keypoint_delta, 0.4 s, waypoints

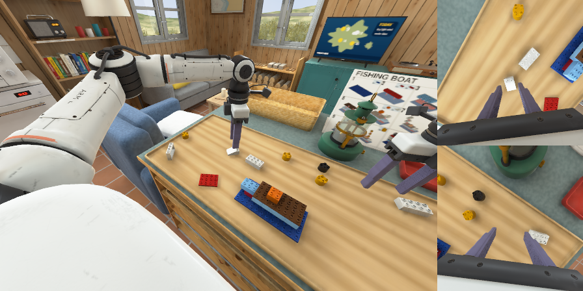R 477 362 242, 0 100 0, 98 0 -22, 77. L 63 362 448, 0 100 0, 9 0 -100, 45. Base. Camera 432, 0 65 76, 100 0 0

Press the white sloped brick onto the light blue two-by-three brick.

R516500494500500502499500497 L498517500503501500497501500 B500500500
